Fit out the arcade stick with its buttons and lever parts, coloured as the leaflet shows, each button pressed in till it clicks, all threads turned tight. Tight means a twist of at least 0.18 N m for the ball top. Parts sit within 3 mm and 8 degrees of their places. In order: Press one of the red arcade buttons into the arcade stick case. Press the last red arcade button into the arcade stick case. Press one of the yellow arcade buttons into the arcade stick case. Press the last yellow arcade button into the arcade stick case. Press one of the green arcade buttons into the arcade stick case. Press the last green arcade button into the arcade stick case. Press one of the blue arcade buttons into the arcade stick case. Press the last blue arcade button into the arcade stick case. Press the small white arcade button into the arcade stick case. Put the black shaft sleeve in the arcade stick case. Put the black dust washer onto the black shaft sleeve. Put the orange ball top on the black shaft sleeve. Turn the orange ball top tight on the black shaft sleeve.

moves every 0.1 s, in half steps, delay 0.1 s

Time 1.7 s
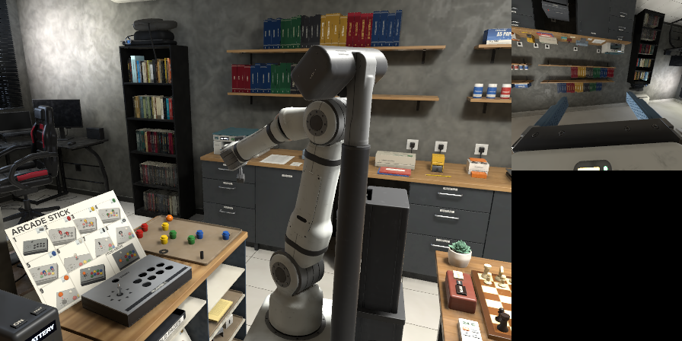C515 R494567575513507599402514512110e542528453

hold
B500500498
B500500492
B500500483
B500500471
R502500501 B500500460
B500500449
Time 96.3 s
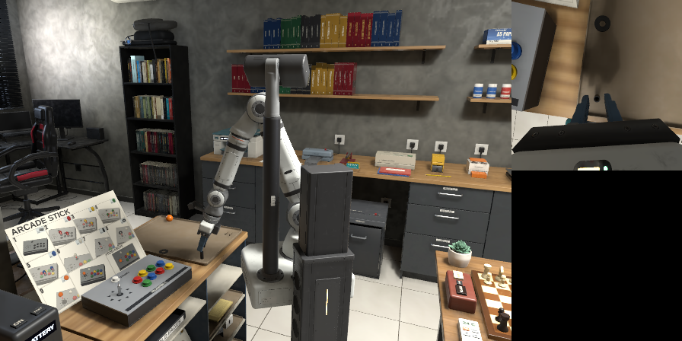C515 R447673583469595506516499599028e505534572

R500528500
R500518500
hold
R500502500
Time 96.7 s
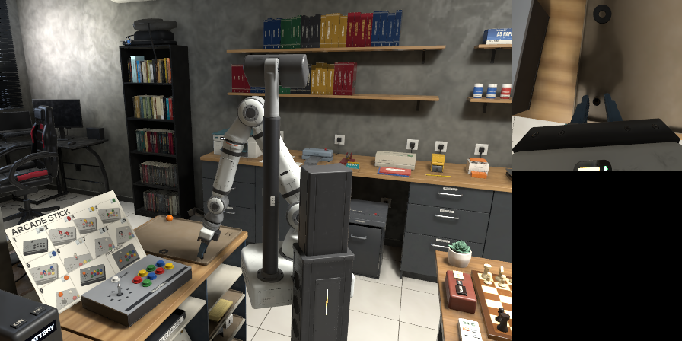C515 R448680583469595506517500598028e498537573

hold
R500500500500500500472
hold
hold
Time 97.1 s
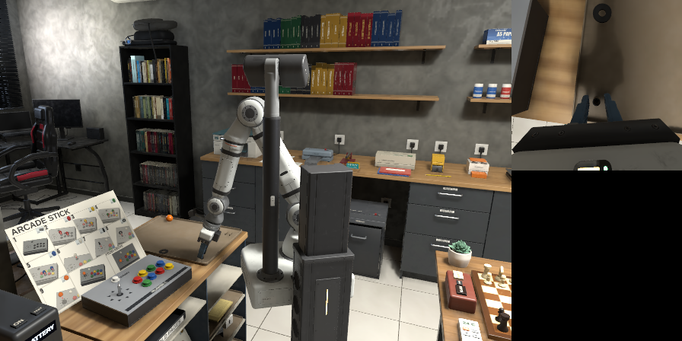C515 R447680583469595506517499598028e498537573

hold
hold
hold
hold
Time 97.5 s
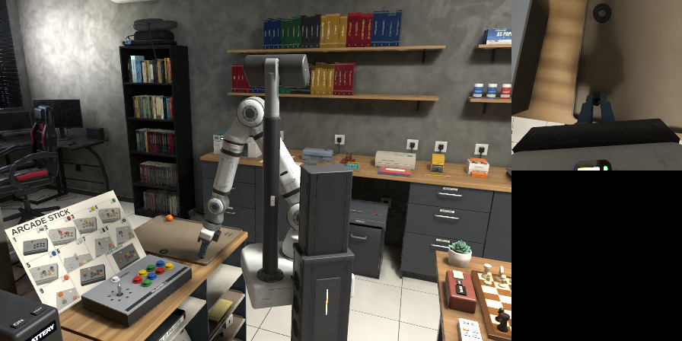C515 R448680583469595506517499598012e498537573

hold
R500480500
R497458495500498500500
R483438475500492500500
R467436449500484500500
R450448422501478496500
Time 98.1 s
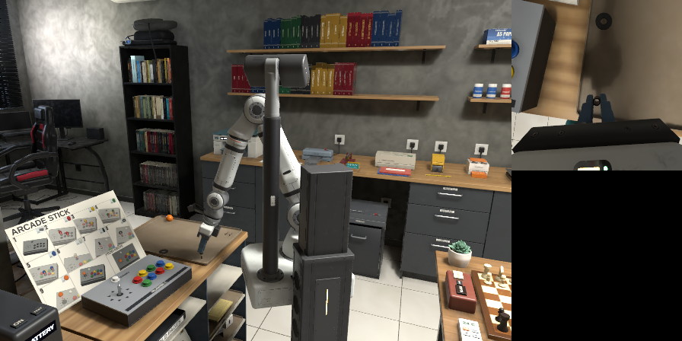C515 R447673581469595505515500599012e505534572

R442462404500474494500
R435476398498472493500
R434482395497474495500
R436482396499476496500
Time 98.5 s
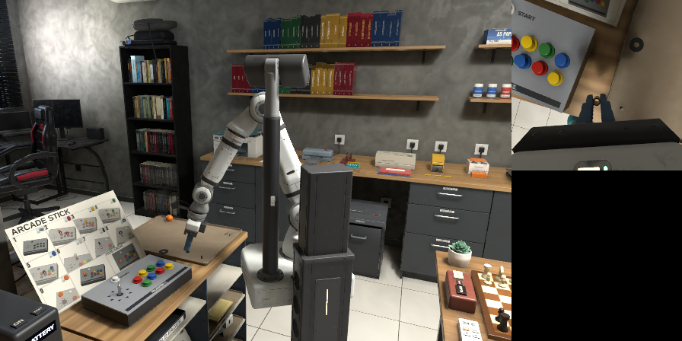C515 R435664565472596501499499600012e507533565

R436482396499476496500
R433482397499478496500
R433484397499480496500
R435484398499482496500
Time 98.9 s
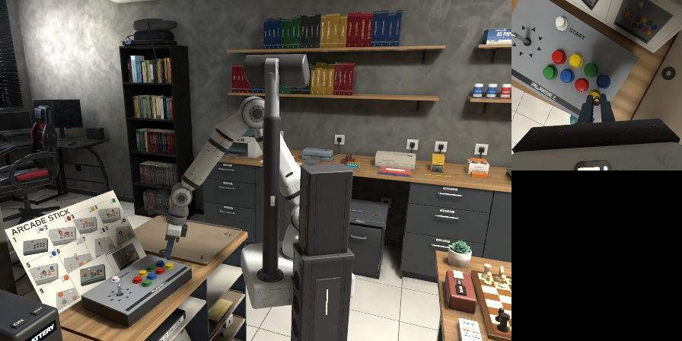C515 R422661545475597497483499598012e499537558

R435482398499482496500
R435482400499484496500
R435484400502486494500
R438488403502486494500
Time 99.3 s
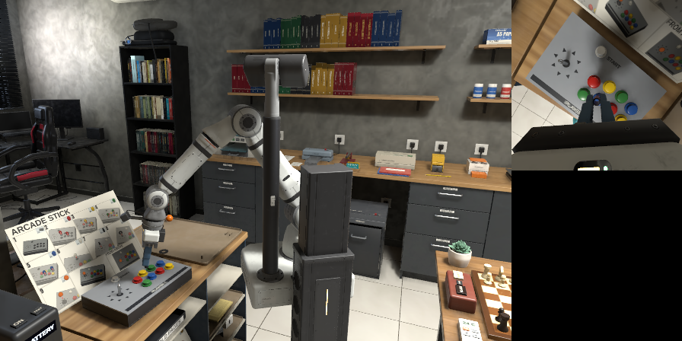C515 R408657525479598494471500596012e490543549

R440492408501488496500
R454502430499490497500
R469510454
R486510478
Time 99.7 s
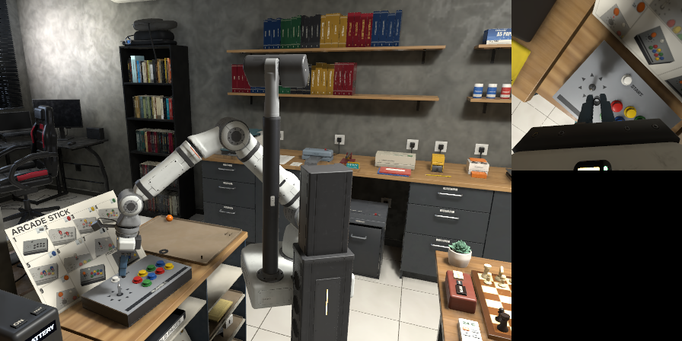C515 R396656507484598494463499593012e481552540

R496504494499500502500
hold
hold
R500500500
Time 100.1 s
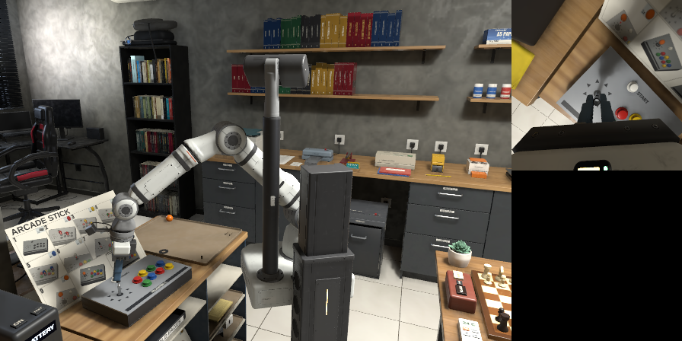C515 R395657505483598493462500593012e479554539

R500502500
R500506500501500498500
R500510500
R500514500
R502514501
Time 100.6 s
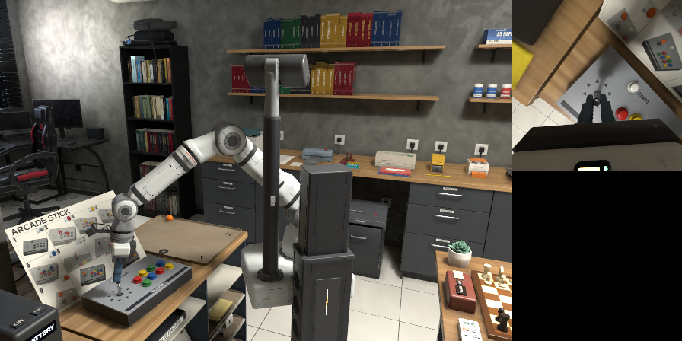C515 R394658505484598494462500593012e479554539

R500514500
R499510502
R503506503
R505502504499500502500
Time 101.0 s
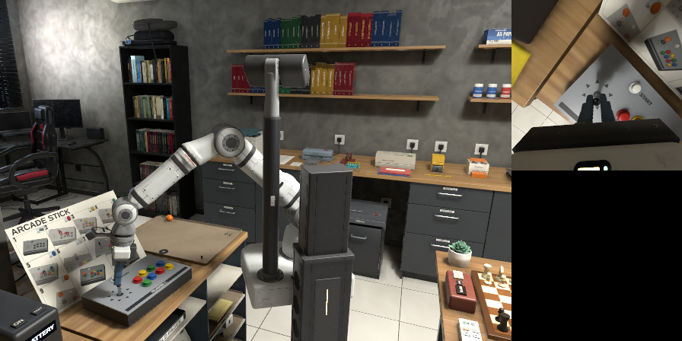C515 R394661505484598494462500593012e478555538

R506504502497500508500
R506506502496500513500
R504506501492500516500
R504504501493500515500
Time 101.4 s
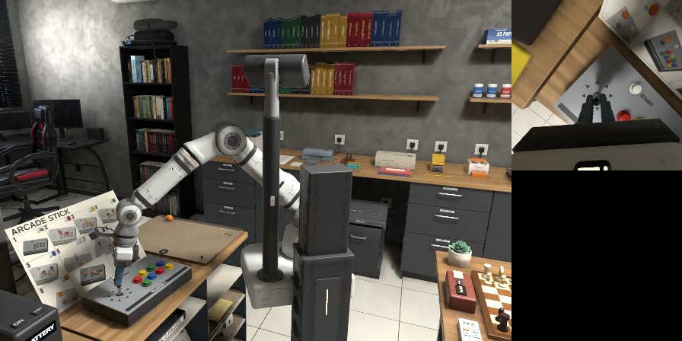C515 R395662505478597492462500593012e479554539

hold
hold
hold
R502510501
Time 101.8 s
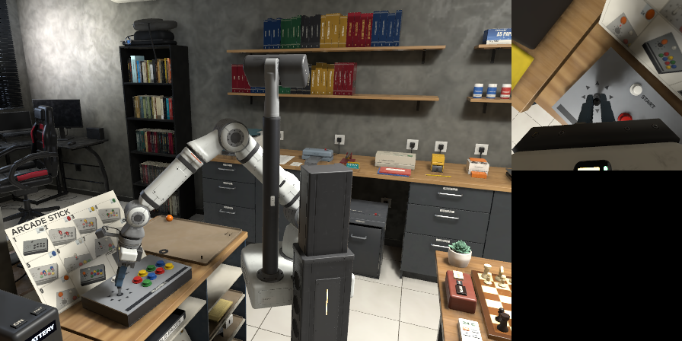C515 R395662505471595489462500593012e481552540

R500520500
R500528500
R500526500
R500518500
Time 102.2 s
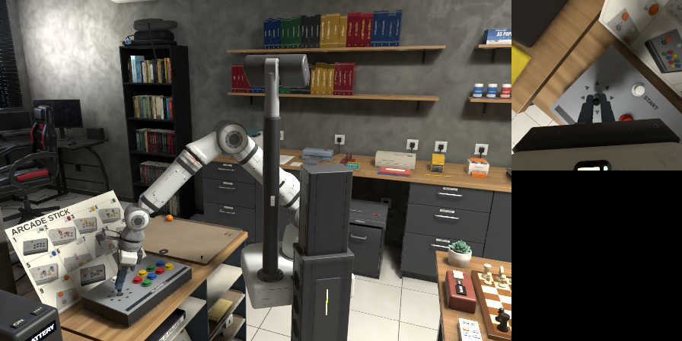C515 R395666505472595489462500593012e480553539

R499512502
hold
hold
hold
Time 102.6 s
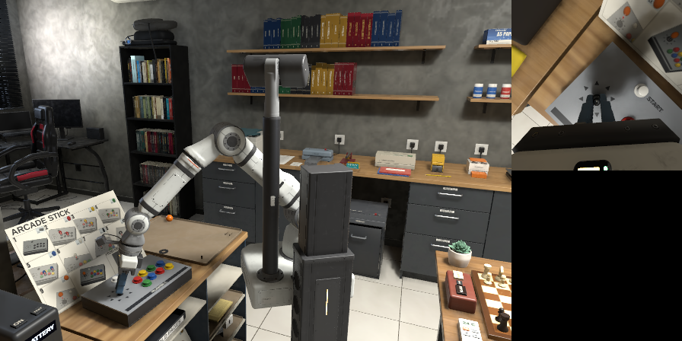C515 R395669505472595489462500593012e479555539

R500500500500500500513
hold
hold
hold
hold
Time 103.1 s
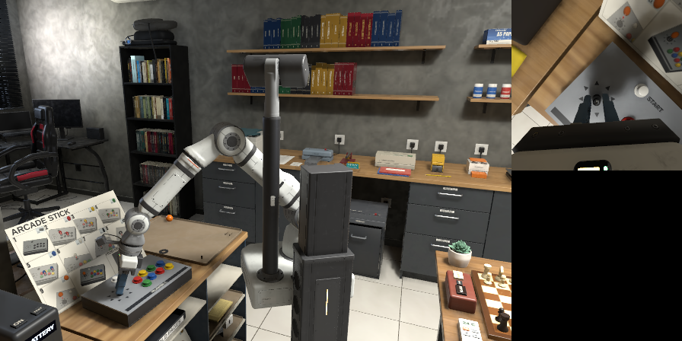C515 R395669505472595489462500593025e479555539

hold
R502490501
R502472501
R501448509500500500525
R501428522500502500500
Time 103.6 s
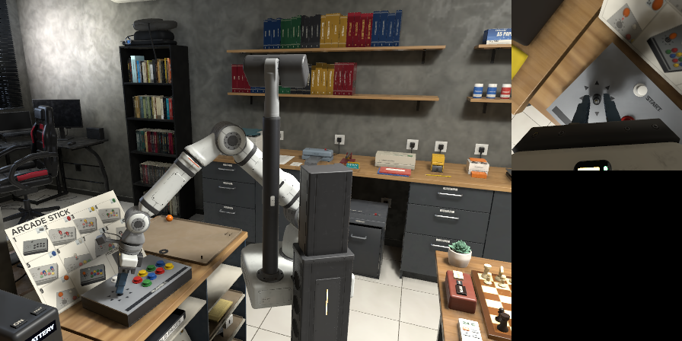C515 R395668505472595489462500593025e480554539

R502430543500500500500
R507454561503492497500
R509482575504482493500
R509500581506472489500
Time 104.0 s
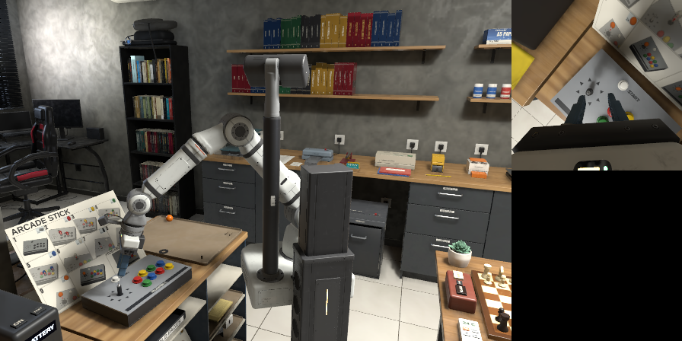C515 R396654512472595489461500592046e485547545

R511506592506468489500
R512514603508470490500
R513518612508472490500
R513518612508474490500
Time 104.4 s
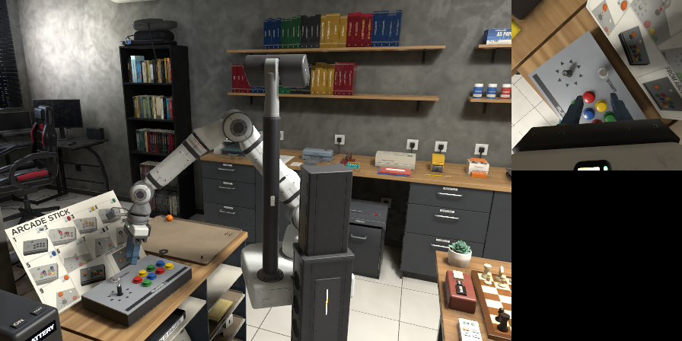C515 R398655527481597487445500584050e485546553

R512518614507476492500
R512518614509476492500
R512520614509476492500
R510518613511476493500
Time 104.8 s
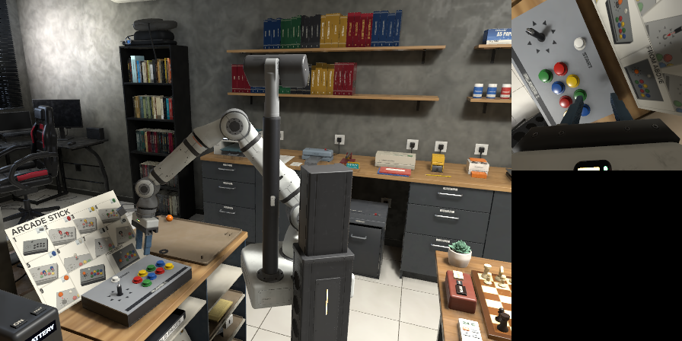C515 R401658550489599489431501573050e483546562

R511518611511476493500
R512516609511472493500
R511516599511470493500
R507516578513466494500
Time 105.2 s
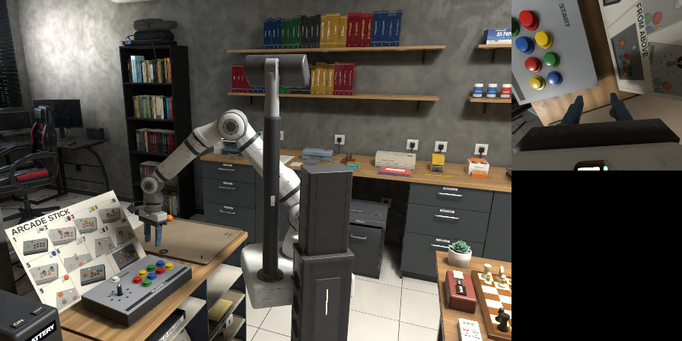C515 R404662575496600494418500558050e481548571

R507518568510474495500
R505524571508488496500
R506530570
R504532550502504501500
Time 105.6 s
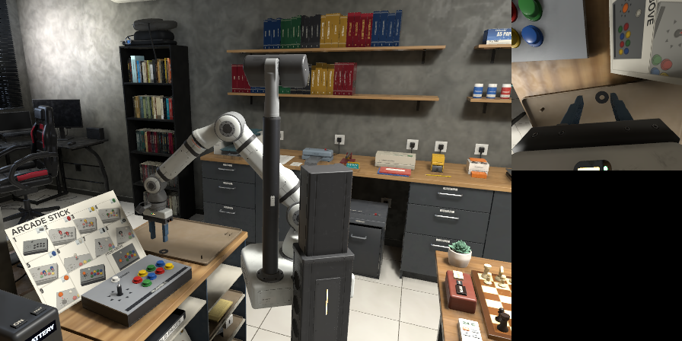C515 R406666590501600499410501543050e478551577

R503526522502506501500
R501514509
hold
hold
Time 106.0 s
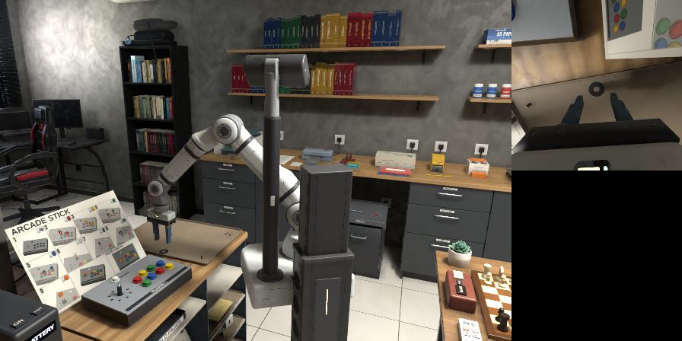C515 R407671597501600500411500545050e476553580

hold
R499520497
R499540496498500499500
R499554496
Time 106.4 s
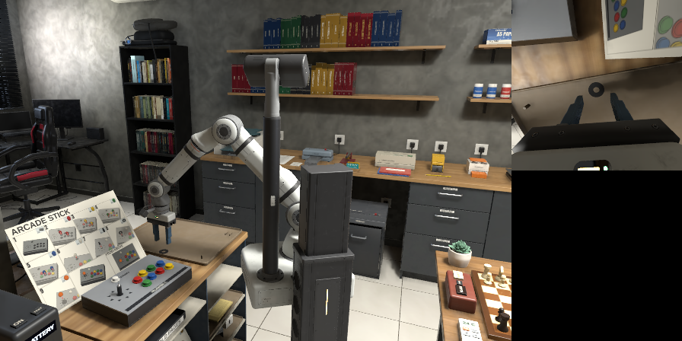C515 R407673597501600501411500545050e476554581

R498552499
R500540500
R500526500
hold
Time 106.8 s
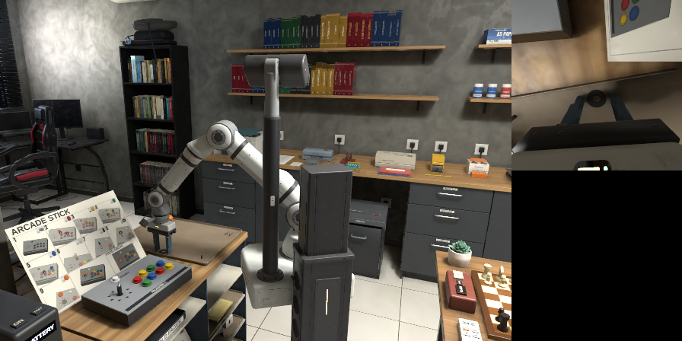C515 R406682596501600500411501545050e471559582

hold
R500504500
R500504500500500500460
R500506500500500500460
R500506500500500500460
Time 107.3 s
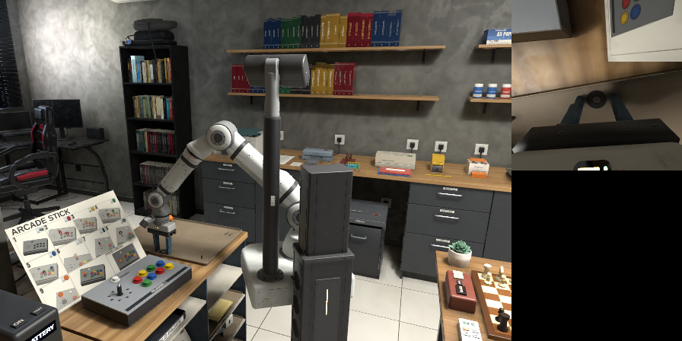C515 R406683596501600500411501545050e470559582

R500506500500500500460
R500506500500500500462
hold
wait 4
R500486500
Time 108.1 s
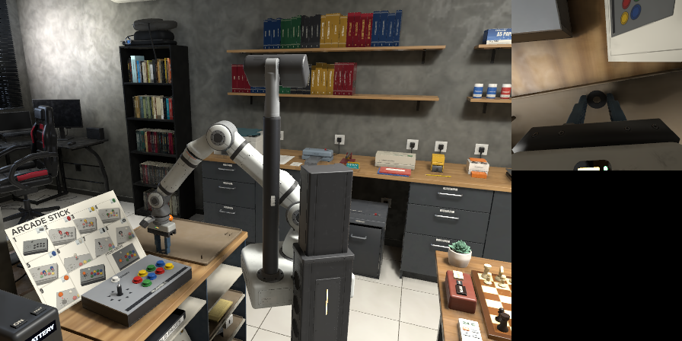C515 R406683596501600500411501545037e470560582

R499464496500498500500
R497436472500494500500
R497426446500492500500
R494440430499504502500
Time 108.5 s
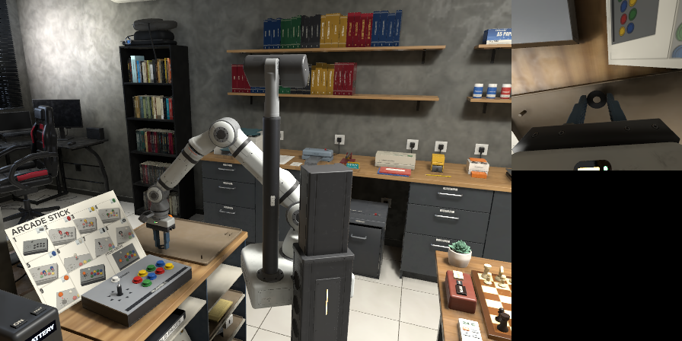C515 R406675593501600500410501543037e473556580

R493462426497520501500
R493476415495532503500
R490480399493534502500
R490480387494530504500
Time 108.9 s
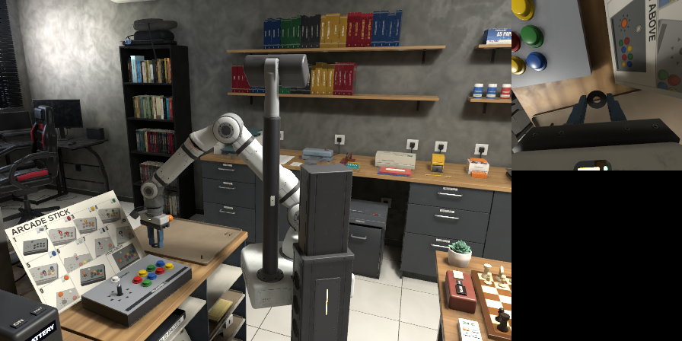C515 R404668580500600499415500553037e477551572

R487482382495526503500
R487484382495526503500
R489484382495526503500
R489482382494526504500
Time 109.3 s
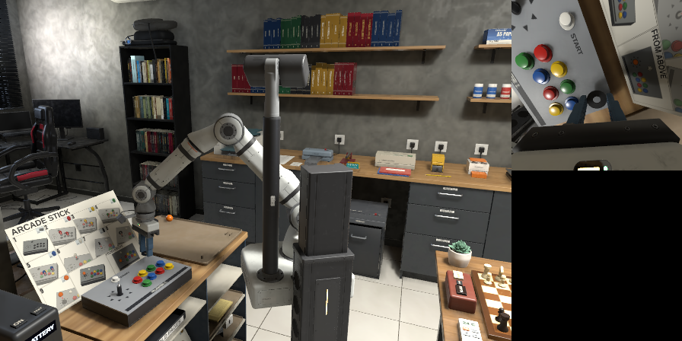C515 R401664554497600496429501571037e478550562

R488482380496526505500
R488482380496526505500
R488484384496528505500
R490486399494532504500
